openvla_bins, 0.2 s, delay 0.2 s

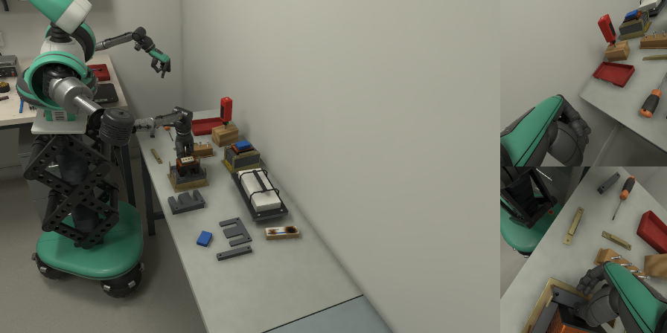R -281 -16 1588, 10 99 13, -24 -10 97, 18, tips 15 30 124, 24 63 126, 6 63 125, -10 40 66, -21 39 60. L -443 -461 1927, -8 80 60, -100 -8 -2, 0, tips 21 -44 81, 18 -47 124, 6 -44 75, -10 -40 66, -22 -39 59. Base. Camera 1005, 8 -80 -59

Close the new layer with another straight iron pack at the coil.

128 128 128 127 122 125 43 128 130 128 128 126 128 128 126 128 128 128 128 128 128 128 128 128 128 128 128 128 0 128 128 128 128 128 128 128 128 128 128 128 128 128 128 128 128 128 128
